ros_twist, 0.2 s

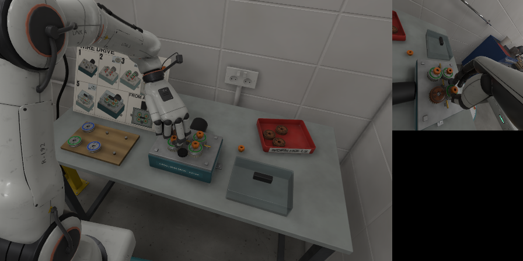R 491 -144 131, 0 1 -100, -72 -69 0, 28, tips 20 41 176, 34 90 177, 9 91 178, -14 61 83, -31 58 76. Base. Camera -69 -295 699, 72 10 -68, 18 -98 4

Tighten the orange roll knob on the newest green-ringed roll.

twist: {linear: {x: 0.002, y: -0.002, z: 0.000}, angular: {x: 0.01, y: 0.01, z: 2.15}}
gripper: {position: 0.029}
thumb: {thumb_x: 0.000, thumb_y: 0.000, thumb_z: 0.000}
index: {index_x: 0.000, index_y: 0.005, index_z: 0.005}
middle: {middle_x: 0.000, middle_y: 0.000, middle_z: 0.000}
ring: {ring_x: 0.000, ring_y: -0.021, ring_z: 0.021}
little: {little_x: 0.001, little_y: -0.002, little_z: 0.016}
cmd_vel: {linear: {x: 0.000, y: 0.000}, angular: {z: 0.00}}
